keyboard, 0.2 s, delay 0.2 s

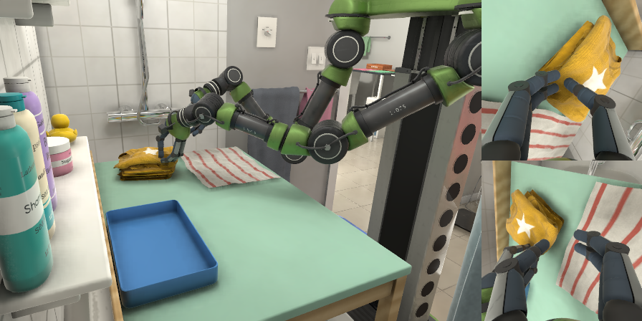R -176 306 1155, -45 88 -14, 59 41 69, 37, tips 0 -28 145, 12 27 147, -12 27 147. L -234 362 1018, -44 89 11, -72 -42 55, 6, tips 0 12 146, 12 -11 146, -12 -11 146. Base. Camera 1238, 1 34 94, 100 -3 0

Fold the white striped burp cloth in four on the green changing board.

R> x1 L> d7 s1
